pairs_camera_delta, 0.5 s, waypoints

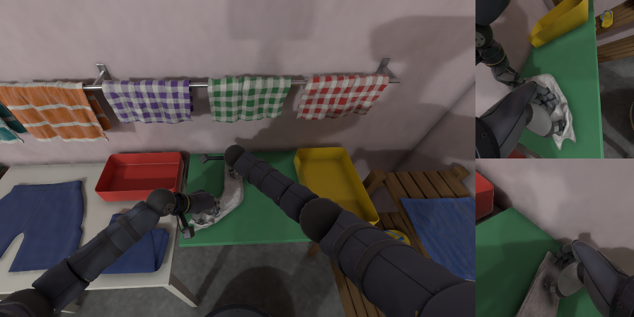R -25 39 874, 0 64 77, -5 -77 64, 37, tips 15 20 124, 21 72 125, 4 71 125, -12 71 122, -28 73 109. L -104 198 739, 0 64 77, -80 46 -38, 33, tips 15 -23 125, 21 -71 126, 4 -71 125, -12 -71 122, -28 -73 109. Base. Head 0 50. Camera 1534, 0 -64 -77

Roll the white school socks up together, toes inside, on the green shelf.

R: position x=-1 y=-3 z=+4 grip=+15 thumb thumb_x=+0 thumb_y=-10 thumb_z=+0 index index_x=+0 index_y=+6 index_z=+0 middle middle_x=+0 middle_y=+8 middle_z=+0 ring ring_x=+0 ring_y=+8 ring_z=+0 little little_x=+0 little_y=+7 little_z=+0 | L: position x=-4 y=+2 z=-2 grip=+13 thumb thumb_x=+0 thumb_y=+8 thumb_z=+0 index index_x=+0 index_y=-8 index_z=+0 middle middle_x=+0 middle_y=-8 middle_z=+0 ring ring_x=+0 ring_y=-8 ring_z=+0 little little_x=+0 little_y=-8 little_z=+0 | base forward=+0 left=+0 turn_left=+0.0 | head pan=+0.1 tilt=+0.0
